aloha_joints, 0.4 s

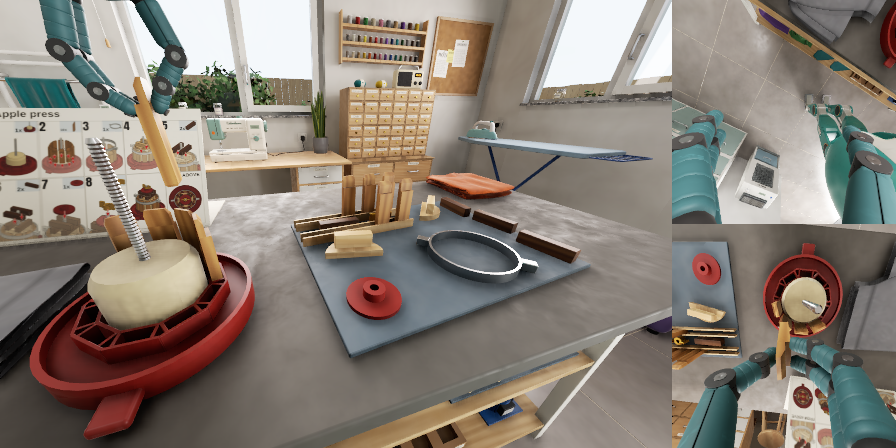R joints 103 40 -69 71 97 -103 -18, 527 -95 1086, -2 -5 -100, 30 95 -5, 8, tips 0 -12 145, 12 13 146, -12 13 147. L joints 98 112 -58 120 -58 108 -52, 275 392 1181, 0 1 -100, 0 -100 -1, 126, tips 0 75 145, 12 -74 147, -12 -74 147. Torso joints 484. Base. Head -42 26. Camera 176 -62 1071, 67 -61 -44, -67 -74 0
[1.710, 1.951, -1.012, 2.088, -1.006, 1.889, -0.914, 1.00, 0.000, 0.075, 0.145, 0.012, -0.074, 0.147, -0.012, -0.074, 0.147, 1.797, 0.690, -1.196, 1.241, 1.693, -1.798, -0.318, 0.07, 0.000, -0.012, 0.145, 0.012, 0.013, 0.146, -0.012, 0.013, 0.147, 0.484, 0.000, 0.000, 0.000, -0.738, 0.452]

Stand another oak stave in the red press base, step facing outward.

[1.707, 1.947, -1.015, 2.089, -1.007, 1.887, -0.911, 1.00, 0.000, 0.075, 0.145, 0.012, -0.074, 0.147, -0.012, -0.074, 0.147, 1.893, 0.400, -1.237, 0.867, 1.703, -1.783, 0.031, 0.00, 0.000, 0.008, 0.134, 0.012, -0.002, 0.139, -0.012, -0.004, 0.140, 0.484, 0.000, 0.000, 0.000, -0.737, 0.452]
